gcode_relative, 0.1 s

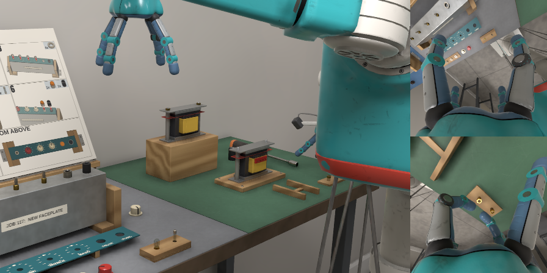R 269 -405 895, 0 0 -100, -25 -97 0, 14, tips 0 -15 110, 95 0 110, 0 12 109, -94 0 111. L 436 175 1190, 0 0 -100, 0 -100 0, 126, tips 0 73 123, 73 0 123, 0 -73 123, -73 0 123. Base. Camera -133 969 1324, 47 -85 -25, -87 -49 3

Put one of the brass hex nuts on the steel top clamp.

T1 G91 G1 X0.0 Y0.0 Z0.0 A0.0 B0.0 C0.0 S18.1
